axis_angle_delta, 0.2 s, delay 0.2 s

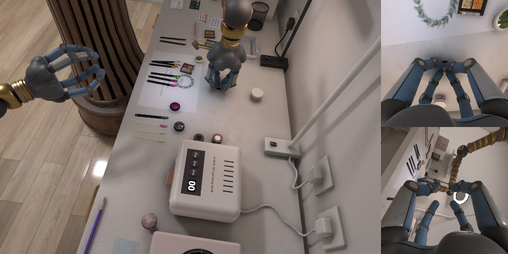R 544 -228 928, 1 100 0, 41 0 91, 50, tips 0 -35 179, 35 0 179, 0 35 179, -35 0 179. L 721 155 772, 0 0 -100, -99 13 0, 16, tips 0 18 177, 20 1 178, 0 -18 178, -19 0 178. Camera 1131 -360 1442, -40 38 -84, 61 79 7

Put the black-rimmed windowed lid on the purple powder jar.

right position: 0.0 0.0 0.0; gripper: 5.0; thumb: 0.0 0.0 0.0; index: 0.0 0.0 0.0; middle: 0.0 0.0 0.0; ring: 0.0 0.0 0.0
left position: -0.1 0.0 0.7; rotation: 0.19 0.70 -0.68 0.1; gripper: 0.1; thumb: 0.0 -0.4 -0.2; index: -0.9 -0.1 -0.4; middle: -0.1 0.8 -0.4; ring: 0.8 -0.1 -0.4
